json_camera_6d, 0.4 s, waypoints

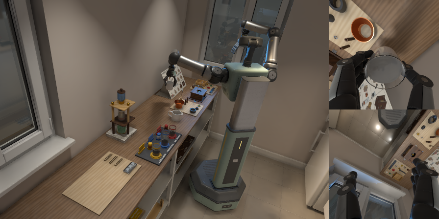R 735 -563 2284, -9 85 51, -98 3 -21, 126, tips 0 -75 145, 23 74 147, 0 74 147, -23 74 147. L 53 -247 2295, -8 88 46, -98 1 -19, 65, tips 0 43 145, 23 -32 146, 0 -40 147, -23 -32 146. Base. Camera 1198, 9 -85 -52
{"right": {"position": [0.735, -0.563, 2.284], "rotation": [0.195, 0.521, -0.831, -0.977, 0.029, -0.211], "gripper": 0.126, "thumb": [0.000, -0.075, 0.145], "index": [0.023, 0.074, 0.147], "middle": [0.000, 0.074, 0.147], "ring": [-0.023, 0.074, 0.147]}, "left": {"position": [0.053, -0.247, 2.295], "rotation": [0.169, 0.467, -0.868, -0.982, 0.006, -0.188], "gripper": 0.065, "thumb": [0.000, 0.043, 0.145], "index": [0.023, -0.032, 0.146], "middle": [0.000, -0.040, 0.147], "ring": [-0.023, -0.032, 0.146]}, "base": [0.000, 0.000, 0.000]}

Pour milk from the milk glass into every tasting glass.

{"right": {"position": [0.735, -0.563, 2.284], "rotation": [0.195, 0.521, -0.831, -0.977, 0.029, -0.211], "gripper": 0.126, "thumb": [0.000, -0.075, 0.145], "index": [0.023, 0.074, 0.147], "middle": [0.000, 0.074, 0.147], "ring": [-0.023, 0.074, 0.147]}, "left": {"position": [0.056, -0.249, 2.295], "rotation": [0.169, 0.468, -0.867, -0.982, 0.009, -0.186], "gripper": 0.050, "thumb": [0.000, 0.022, 0.141], "index": [0.023, -0.021, 0.144], "middle": [0.000, -0.026, 0.145], "ring": [-0.023, -0.023, 0.145]}, "base": [0.000, 0.000, 0.000]}
